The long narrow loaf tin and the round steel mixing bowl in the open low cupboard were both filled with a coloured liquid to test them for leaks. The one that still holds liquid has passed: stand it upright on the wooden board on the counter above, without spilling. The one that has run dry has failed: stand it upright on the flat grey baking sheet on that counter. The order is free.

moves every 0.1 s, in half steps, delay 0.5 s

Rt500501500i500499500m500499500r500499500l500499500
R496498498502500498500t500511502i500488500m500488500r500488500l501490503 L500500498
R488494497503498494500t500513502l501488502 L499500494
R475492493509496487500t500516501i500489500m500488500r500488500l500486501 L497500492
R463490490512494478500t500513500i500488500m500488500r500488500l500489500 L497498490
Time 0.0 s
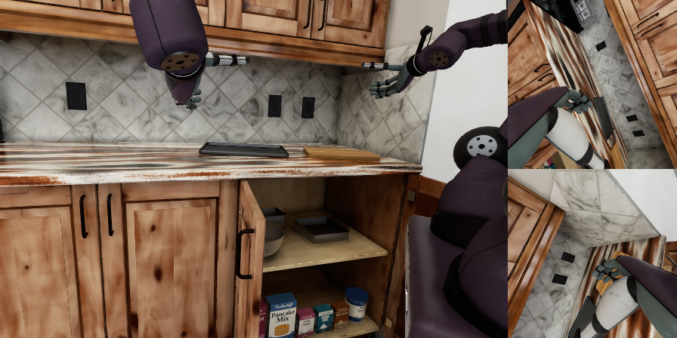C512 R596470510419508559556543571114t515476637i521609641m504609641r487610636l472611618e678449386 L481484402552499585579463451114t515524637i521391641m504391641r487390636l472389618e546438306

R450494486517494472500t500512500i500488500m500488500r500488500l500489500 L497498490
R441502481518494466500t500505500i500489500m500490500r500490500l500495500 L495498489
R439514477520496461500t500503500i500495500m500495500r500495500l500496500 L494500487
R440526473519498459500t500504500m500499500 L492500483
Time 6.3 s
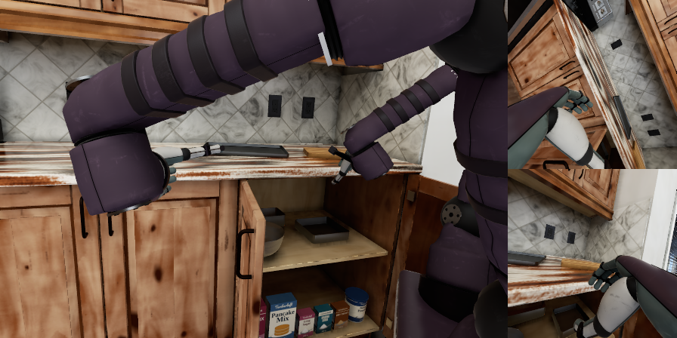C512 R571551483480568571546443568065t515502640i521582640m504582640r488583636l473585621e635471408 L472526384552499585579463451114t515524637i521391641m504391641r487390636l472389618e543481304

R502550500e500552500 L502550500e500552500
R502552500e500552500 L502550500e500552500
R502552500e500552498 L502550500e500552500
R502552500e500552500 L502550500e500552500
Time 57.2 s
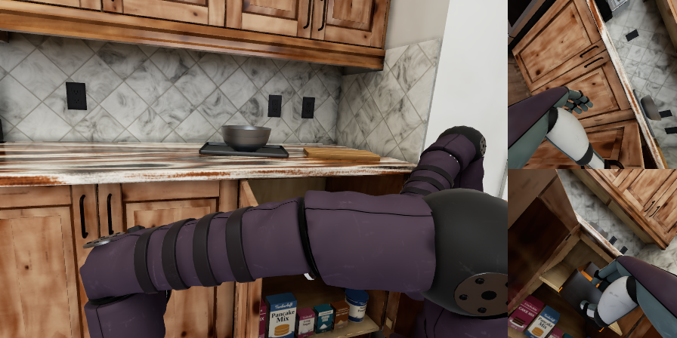C512 R557593420485579560474439575000t518532640i522547641m504543640r488542636l472548620e623514423 L472566384552499585579463451114t515524637i521391641m504391641r487390636l472389618e544522304

R502448500e500452500 L502450500e500452500
R502452500e498452498 L502452500e498452500
R502452500e498452500 L502452500e498452500
R502450500e498452500 L502450500e498452500
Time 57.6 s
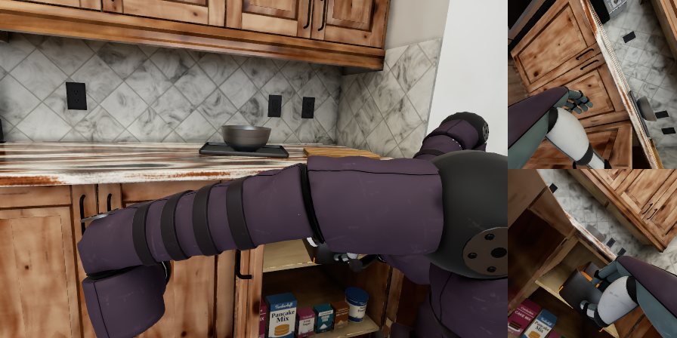C512 R557585420485579560474439574000t518532640i522547641m504543640r488542636l472548620e623505423 L472558384552499585579463451114t515524637i521391641m504391641r487390636l472389618e544514304

R502448500e500452500 L502450500e500452500
R502450500e498452498 L502452500e498452500
R502452500e498452498 L502452500e498452500
R502450500e498452500 L502452500e498452498
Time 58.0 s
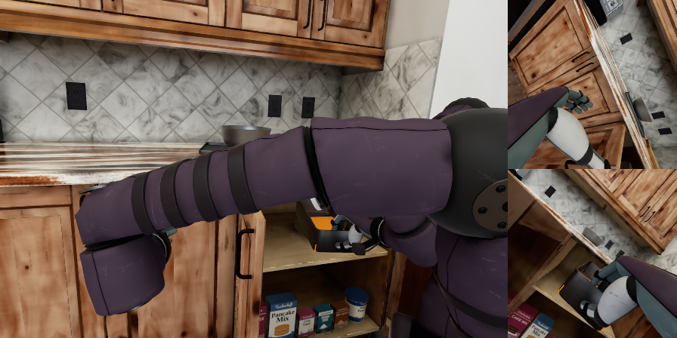C512 R557577420485579560474439574000t518532640i522547641m504543640r488542636l472548620e623497423 L472550384552499585579463451114t515524637i521391641m504391641r487390636l472389618e544506304

R502450500e498452500 L502450500e500452498
R502448500e498452500 L502450500e500452500
R502450498e498452498 L502452502e498452500
R502450498e498452498 L502452502e498452500
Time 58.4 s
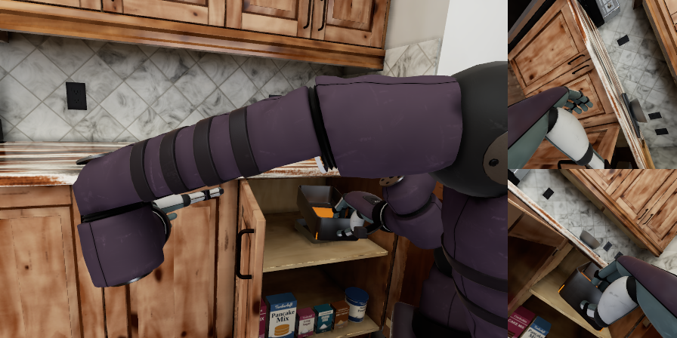C512 R557569420485579560474439575000t518532640i522547641m504543640r488542636l472548620e623489423 L472542384552499585579463451114t515524637i521391641m504391641r487390636l472389618e544498304

R502452498e498452498 L502452502e498452500
R502452500e498452498 L502454500e498452500
R502450500e498452500 L502452500e500452500
R502452500e498452500 L504454500e498452500
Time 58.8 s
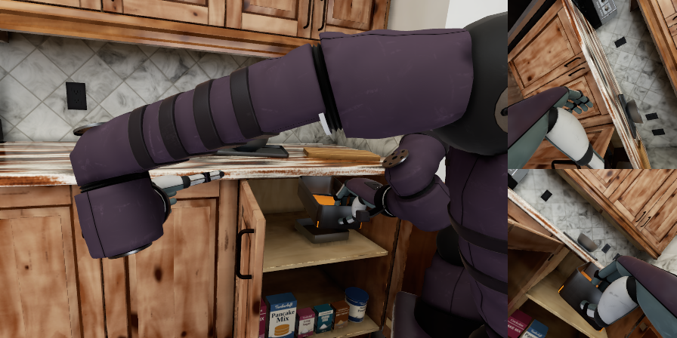C512 R557561420485579560474439575000t518532640i522547641m504543640r488542636l472548620e623481423 L472534384552499585579463451114t515524637i521391641m504391641r487390636l472389618e544490304

R502452500e498452500 L504452500e500452500
R502452500e498452498 L504452500e498452500
R502450500e498452500 L502450500e498452500
R502448500e498452500 L502452500e498452500
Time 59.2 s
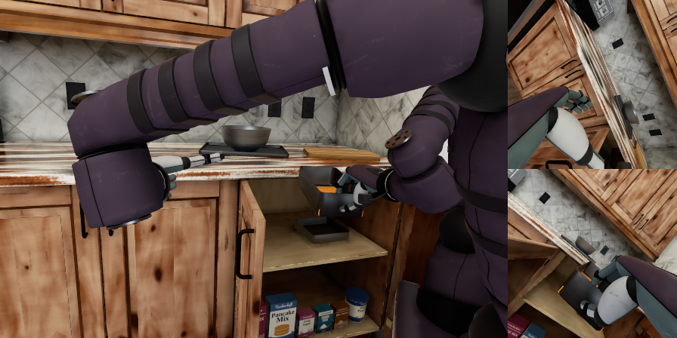C512 R557553420485579560474439575000t518532640i522547641m504543640r488542636l472548620e623473423 L472526384552499585579463451114t515524637i521391641m504391641r487390636l472389618e544482304

R502450500e498452500 L502454500e498452500
R502452500e498452498 L502454500e498452500
R502452498e498452498 L502452500e498452500
R504454500e496452498 L502454502e498454500
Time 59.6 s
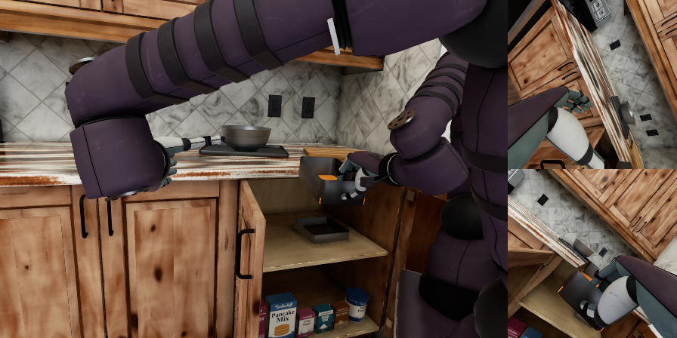C512 R556545420485579560474439575000t518532640i522547641m504543640r488542636l472548620e623465423 L472518384552499585579463451114t515524637i521391641m504391641r487390636l472389618e544474304

R504458500e494452497 L502460502e496454500
R504466500e489454495 L502468500e494458501
R502476498e489466495 L502476500e496468500
R502484498e494480497 Le498482500
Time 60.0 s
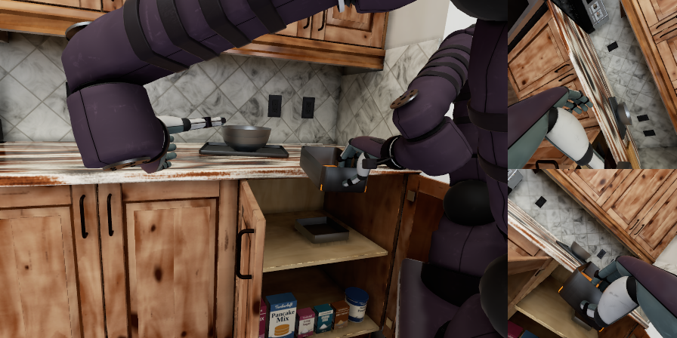C512 R556537420485579560474439575000t518532640i522547641m504543640r488542636l472548620e623457423 L472510384552499585579463451114t515524637i521391641m504391641r487390636l472389618e544466304

Re496492498
hold
hold
hold
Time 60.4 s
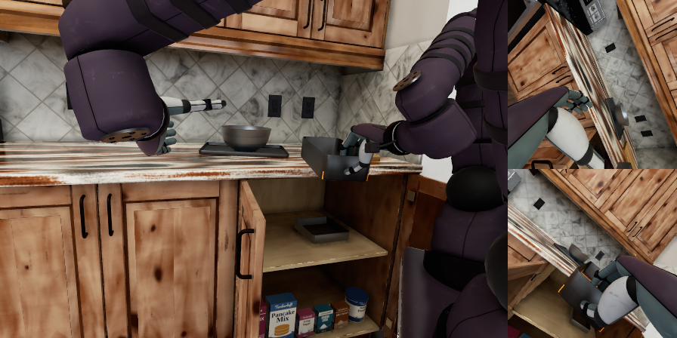C512 R557531420485579560474439574000t518532640i522547641m504543640r488542636l472548620e622450422 L472504384552499585579463451114t515524637i521391641m504391641r487390636l472389618e544459304

R502496504502504502500
R503496510500508502500
R502496520500514502500
R502496530500520500500
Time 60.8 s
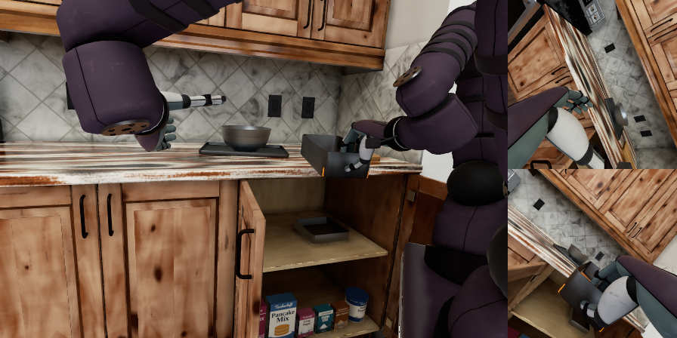C512 R557530420485579560474438574000t518532640i522547641m504543640r488542636l472548620e621449422 L472503384552499585579463451114t515524637i521391641m504391641r487390636l472389618e543458304

R498496553500530500500
R495494575500536500500
R491492598500540502500
R491490614502542502500
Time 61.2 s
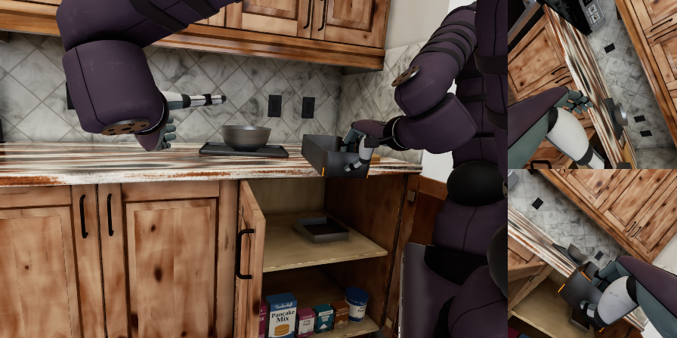C512 R557530421486579559477439576000t518532640i522547641m504543640r488542636l472548620e621449422 L472503384552499585579463451114t515524637i521391641m504391641r487390636l472389618e544458304

R492488622502542502500
R495488627502540500500
R497488627502538500500
R501488627502536500500
